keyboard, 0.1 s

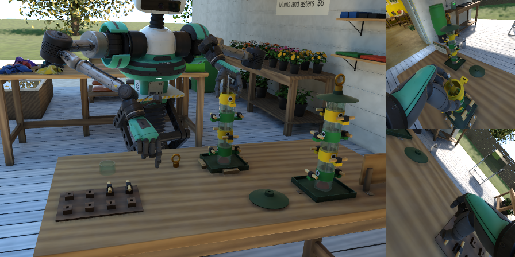R -124 436 1011, 0 100 0, 62 0 -79, 43, tips 15 7 125, 15 87 126, 6 43 74, -9 40 66, -21 39 60. L 137 269 1243, -11 90 -43, -97 0 25, 39, tips 15 -9 124, 15 -81 126, 6 -45 63, -11 -43 56, -22 -42 51. Base. Camera 546, 1 31 95, 100 -3 0

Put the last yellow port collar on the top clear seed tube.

R> a26 f6 s9 e5 z2 L> r5 w2 z4 thumb 0 2 0 index 0 -4 0 middle 0 0 1 ring 0 1 1
